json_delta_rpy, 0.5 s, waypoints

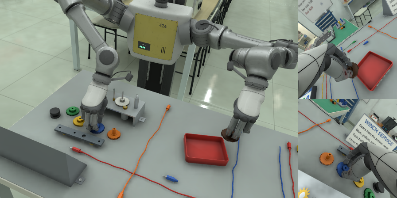R 705 -43 26, 0 0 -100, 100 -10 0, 22, tips 15 31 135, 26 69 135, 7 70 136, -11 43 71. L 673 403 128, 0 0 -100, -100 10 0, 9, tips 16 -36 134, 26 -63 136, 7 -61 135, -11 -46 63. Camera 1286 244 648, -78 -15 -61, -27 96 11

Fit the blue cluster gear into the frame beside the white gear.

{"right": {"position": {"x": 0.4, "y": 0.0, "z": -3.9}, "rotation": {"roll": 0.1, "pitch": -0.1, "yaw": 0.0}, "grip": 0.18, "thumb": {"thumb_x": 0.0, "thumb_y": 3.0, "thumb_z": 0.0}, "index": {"index_x": 0.0, "index_y": -1.0, "index_z": 0.0}, "middle": {"middle_x": 0.0, "middle_y": -3.1, "middle_z": -0.1}, "ring": {"ring_x": 0.0, "ring_y": 0.0, "ring_z": 0.1}}, "left": {"position": {"x": -0.1, "y": 0.3, "z": 0.1}, "grip": 0.00, "thumb": {"thumb_x": 3.0, "thumb_y": -6.3, "thumb_z": -1.7}, "index": {"index_x": -1.1, "index_y": 4.7, "index_z": -1.5}, "middle": {"middle_x": -0.2, "middle_y": 1.7, "middle_z": -0.6}, "ring": {"ring_x": 0.0, "ring_y": 0.0, "ring_z": -0.1}}}
